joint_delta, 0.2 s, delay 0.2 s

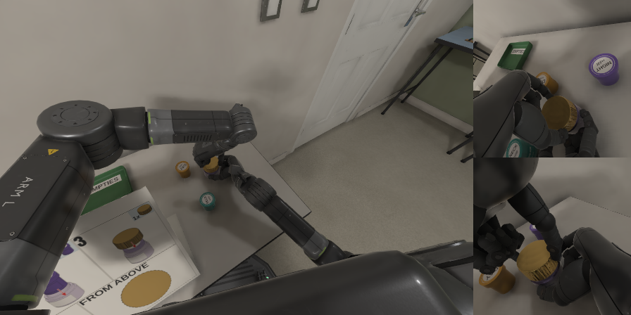R joints 2 16 -33 117 -6 -45 90, 439 -12 29, 36 77 -53, 91 -42 0, 33, tips 14 13 124, 15 78 125, 6 45 62, -10 43 56, -22 42 51. L joints 89 -1 -104 83 73 -110 155, 443 0 71, 0 0 -100, -33 -95 0, 35, tips 15 -12 124, 15 -77 125, 6 -45 62, -10 -42 56, -22 -42 51. Torso joints 286. Base. Camera 87 -17 567, 58 -13 -81, -21 -98 1

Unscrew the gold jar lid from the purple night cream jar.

R502503498499506502498501t500499500i500501500m500500500r500500500l500500500 L538503488517533509509485t501473495i504527494m500501501r500500500l500500500 B500500500
